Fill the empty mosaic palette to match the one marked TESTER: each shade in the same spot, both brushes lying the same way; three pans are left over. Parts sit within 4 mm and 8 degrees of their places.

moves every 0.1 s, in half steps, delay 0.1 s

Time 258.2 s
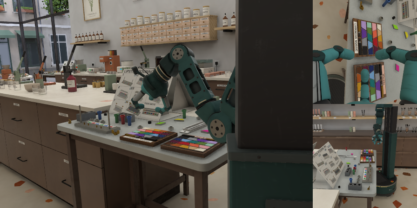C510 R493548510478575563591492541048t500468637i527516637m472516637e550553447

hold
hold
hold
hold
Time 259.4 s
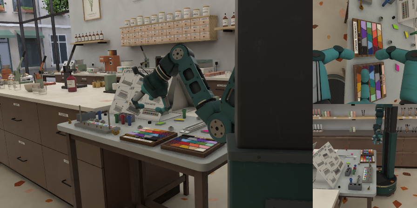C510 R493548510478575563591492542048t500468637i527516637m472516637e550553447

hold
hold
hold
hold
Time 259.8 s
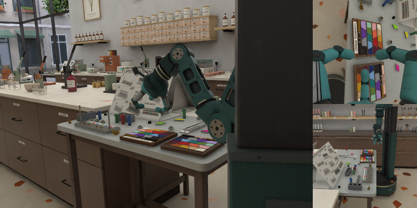C510 R493548510478575563591492542048t500468637i527516637m472516637e550553447

done
